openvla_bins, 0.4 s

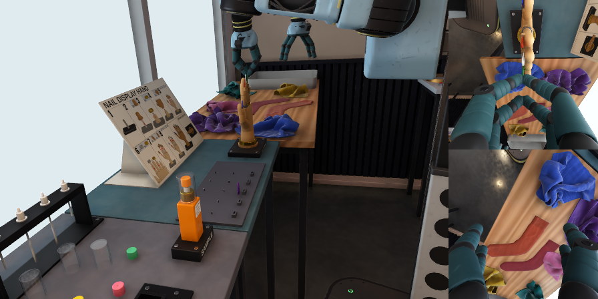R 307 -390 1385, 7 93 36, -96 16 -24, 112, tips 19 -66 131, 19 66 131, -19 66 131, -19 -66 131. L 80 -267 1113, 16 81 56, -95 -2 31, 0, tips 18 5 130, 19 -7 131, -19 -5 130, -19 5 130. Base. Camera 1275, -7 -93 -36

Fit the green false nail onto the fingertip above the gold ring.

128 128 128 128 128 128 255 128 128 128 128 128 128 128 128 128 128 128 128 127 130 129 111 129 133 0 128 128 128 128 128 128 128 128 128 128 128 128 128 128 128
